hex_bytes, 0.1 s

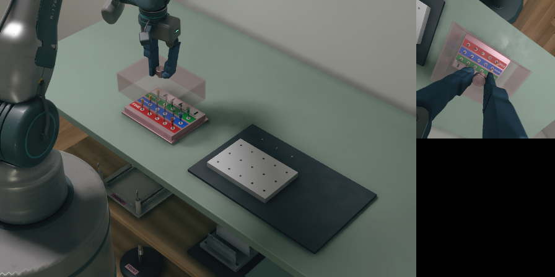R -115 941 1373, 0 100 1, -88 0 48, 24. Camera 1081, 1 64 77, 100 -1 0

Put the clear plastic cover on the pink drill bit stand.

7FE7D7832800800800FFE
